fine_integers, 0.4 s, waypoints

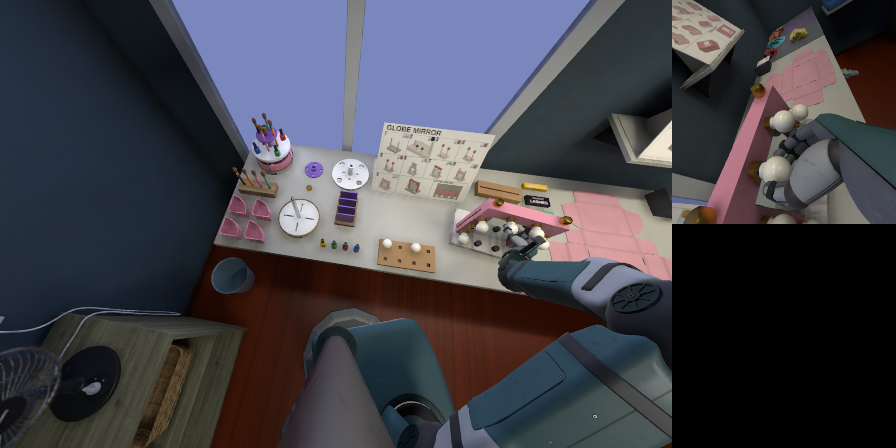R 558 394 234, 23 89 -39, 83 -38 -41, 29, tips 15 24 124, 24 68 125, 6 68 125. Base. Head 80 67. Camera -50 231 913, 7 38 -92, 99 -17 0
55824,39357,23449,-18842,-8709,-8701,2890,1510,2447,12422,2381,6836,12546,619,6838,12487,0,0,0,13982,11694

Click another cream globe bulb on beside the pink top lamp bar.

56215,40033,23459,-18876,-8691,-8731,1464,1704,4034,12038,2241,6044,12359,608,6159,12279,7,0,5,13968,11693
